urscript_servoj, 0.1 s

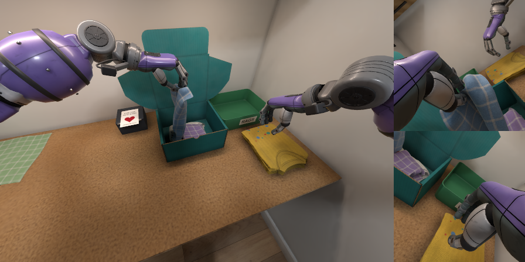R joints 100 73 -64 122 70 -65 31, 501 -240 162, 1 1 -100, 94 34 1, 32, tips 15 23 124, 21 71 125, 4 70 125, -13 71 122. L joints 114 46 -72 89 120 -50 -39, 581 55 252, 12 -40 -91, -28 87 -42, 0, tips 16 -42 123, 21 -56 125, 4 -57 125, -12 -51 122. Torso joints 363. Base. Head 0 46. Camera 186 0 463, 70 0 -72, 0 -100 0
servoj([1.7527, 1.2697, -1.1202, 2.1303, 1.2180, -1.1331, 0.5329]) # right
rq_move(171) # right
set_thumb([0.015, 0.023, 0.124]) # right
set_index([0.021, 0.071, 0.125]) # right
set_middle([0.004, 0.070, 0.125]) # right
set_ring([-0.013, 0.071, 0.122]) # right
servoj([1.9893, 0.7958, -1.2576, 1.5611, 2.0891, -0.8785, -0.6832]) # left
rq_move(255) # left
set_thumb([0.016, -0.042, 0.123]) # left
set_index([0.021, -0.056, 0.125]) # left
set_middle([0.004, -0.057, 0.125]) # left
set_ring([-0.012, -0.051, 0.122]) # left
set_torso([0.363])
set_base([0.000, 0.000, 0.0000])
set_head([0.0003, 0.8015])

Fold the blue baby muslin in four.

servoj([1.7523, 1.2701, -1.1202, 2.1299, 1.2186, -1.1321, 0.5323]) # right
set_middle([0.004, 0.069, 0.125]) # right
servoj([1.9847, 0.7423, -1.2793, 1.5392, 2.0437, -0.8533, -0.6620]) # left
set_thumb([0.016, -0.051, 0.119]) # left
set_index([0.021, -0.049, 0.122]) # left
set_middle([0.004, -0.053, 0.124]) # left
set_base([0.000, 0.000, 0.0001])
set_head([0.0003, 0.8041])
